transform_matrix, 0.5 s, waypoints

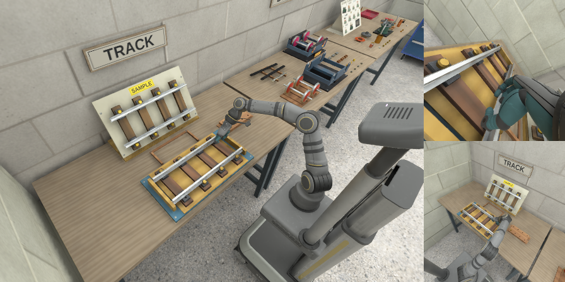R 524 124 73, 12 5 -99, -1 100 5, 16, tips 14 19 91, 14 60 92, 5 37 62. Base. Camera -7 750 969, 46 -49 -74, -69 -72 4
matrix: -0.992 -0.012 0.122 0.524 -0.006 0.999 0.054 0.124 -0.123 0.053 -0.991 0.073; gripper: 0.016; thumb: 0.014 0.019 0.091; index: 0.014 0.060 0.092; middle: 0.005 0.037 0.062
base: 0.000 0.000 0.000

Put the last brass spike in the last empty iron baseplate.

matrix: -0.992 -0.011 0.123 0.591 -0.005 0.999 0.050 -0.018 -0.123 0.049 -0.991 0.054; gripper: 0.017; middle: 0.005 0.037 0.063
